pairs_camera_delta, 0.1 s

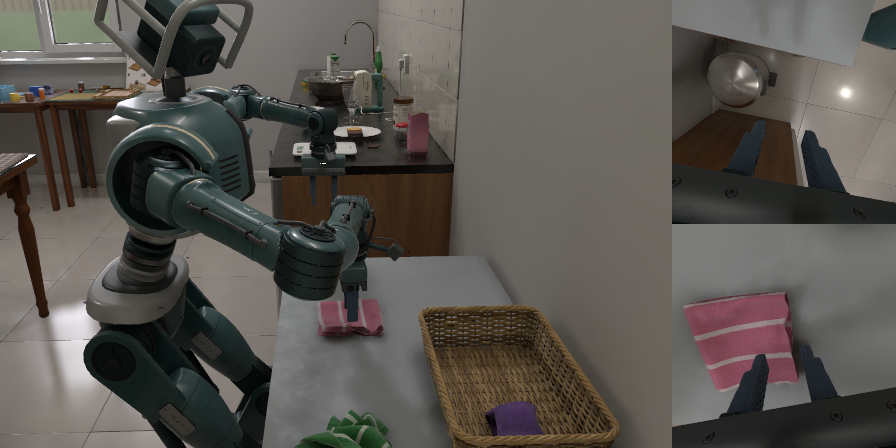R 30 167 1177, 1 90 43, 11 42 -90, 36. L -32 -63 1580, 1 94 35, -100 1 0, 40. Base. Camera 1395, -1 -93 -36

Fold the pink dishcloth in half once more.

R: position x=+2 y=-15 z=-1 rotation rx=-3.8 ry=+0.2 rz=-0.3 | base forward=+0 left=+0 turn_left=+0.0
